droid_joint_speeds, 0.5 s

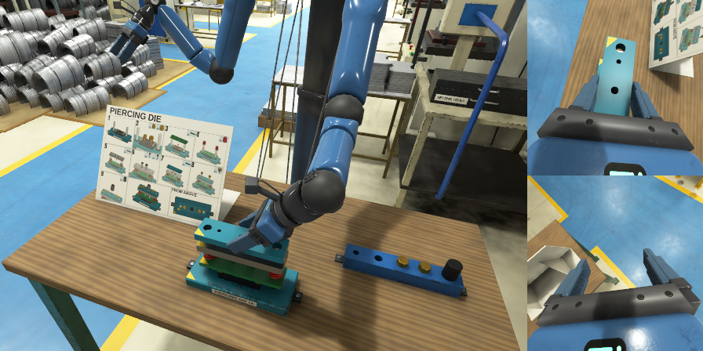R joints 59 9 132 32 -103 152, 405 -529 353, 70 -16 -70, -23 -97 0, 94. L joints 23 28 67 44 -94 93, 622 274 161, 26 -64 -72, -93 -38 0, 56. Torso joints 832. Base. Camera 960 608 650, -63 -52 -57, -65 76 3

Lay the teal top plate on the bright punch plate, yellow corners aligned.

[-0.01, 0.00, 0.00, -0.01, 0.00, 0.00, 0.00, -0.01, 0.01, -0.09, -0.01, 0.06, -0.05, 0.51, 0.000, 0.000, 0.000, 0.000]
